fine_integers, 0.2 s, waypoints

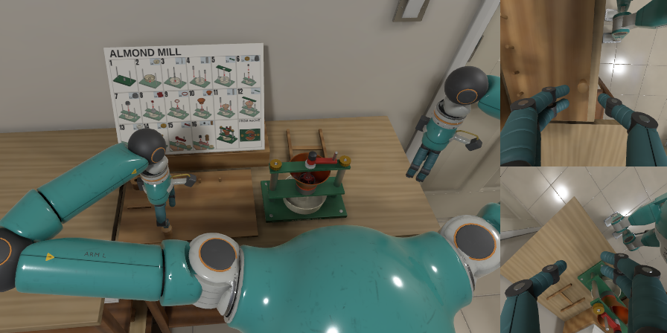R 333 -261 224, 0 0 -100, -80 59 0, 50, tips 0 -34 145, 12 33 146, -12 33 147. L 314 346 122, 0 -1 -100, -100 2 0, 42, tips 0 30 146, 12 -29 146, -12 -29 147. Base. Camera -191 207 890, 63 -8 -77, -9 -100 2
33251,-26066,22386,-14149,28017,-28,4952,0,-3377,14505,1152,3261,14629,-1151,3308,14650,31411,34611,12164,21948,-22381,70,4173,0,2989,14563,1152,-2854,14636,-1151,-2934,14696,0,0,0

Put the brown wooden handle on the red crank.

33220,-26132,22360,-14156,28060,-94,4993,0,-3411,14491,1152,3297,14619,-1152,3318,14643,31305,35625,9164,22228,-22234,79,4231,0,2999,14560,1152,-2864,14630,-1151,-2944,14690,-52,-23,-1
